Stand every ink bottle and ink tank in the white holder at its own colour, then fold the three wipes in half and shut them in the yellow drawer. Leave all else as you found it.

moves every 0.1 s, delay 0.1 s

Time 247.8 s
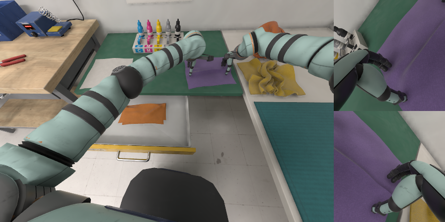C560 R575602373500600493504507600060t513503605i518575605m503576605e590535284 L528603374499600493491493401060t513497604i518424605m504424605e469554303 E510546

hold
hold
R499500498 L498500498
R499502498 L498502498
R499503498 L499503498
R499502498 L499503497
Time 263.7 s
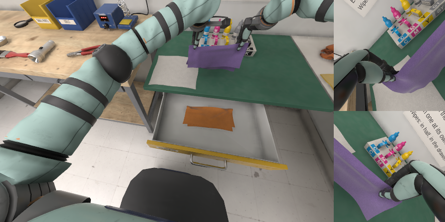C560 R574569368500600499504501600000t513531606i519541605m504539606e598513275 L528569369500600498491498400000t511457603i519451607m503440603e465541306 E510546

R498498480499501500500 L497499481499501500500
R497497471498501500500 L497498474499502501500
R497498466498502500500 L497498469498502501500
R497499464497502500500 L496499468497502500500
R497499464496502501500 L497500468496502500500
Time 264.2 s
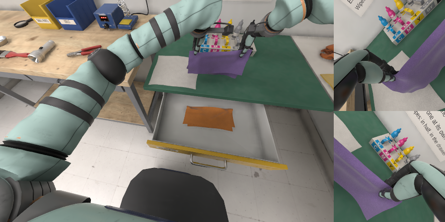C560 R573569355500600497506503600000t514531606i519541605m504539606e604509268 L528569357500600497488497401000t511457603i519451607m503440603e459544308 E510546

R497499464496502501500 L497500468496502501500
R498500464496502500500 L497500467496502501500
R497500464496502500500 L496500467496502501500
R497499464495502500500 L496500468495502501500
R497500464495502501500 L497500468495502501500
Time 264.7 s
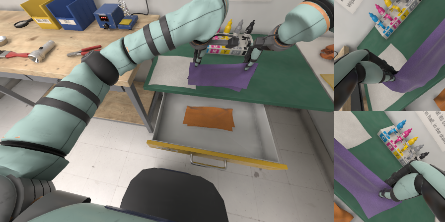C560 R572570335499600490510510599000t514531606i519541605m504539606e611504258 L527570340498599490484490402000t511457603i519451607m503440603e453546308 E510546

R497501465495502501500 L497500468495502501500
R497503465494502500500 L497502468495502501500
R497504465494502501500e505497488 L497505468494502501500
R498507466493502501500 L497507469493501501500
R498509467493502501500t503532485 L498509470493502502500
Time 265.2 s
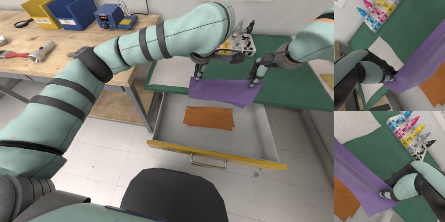C560 R571572316497598481513519597000t514531606i519541605m504539606e617503248 L526573323496598481481481404000t511457603i519451607m503440603e451543309 E510546

R497512468493502501500 L498512471494502502500
R497514469493502501500m501490494 L498514472494502501500
R497516470494501501500 L497516472493502501500e500512499
R497517470494501501500 L496517473494501501500e501513499
R496518471495501501500 L496518473495501501500e501513499
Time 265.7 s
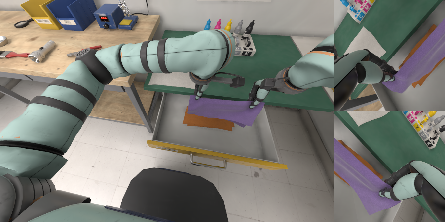C559 R570581300494595470516530594000t514532605i519541605m503538605e620505243 L525581307493595470479469407000t510456603i519451607m503440603e450545309 E510546

R496520474496501500500 L496520474496501501500
R496523476497501500500 L496522477497500501500
R496524478497500501500 L495525479
R496525481 L496526481498500500500
R497526483499500500500 L496525483e499525495
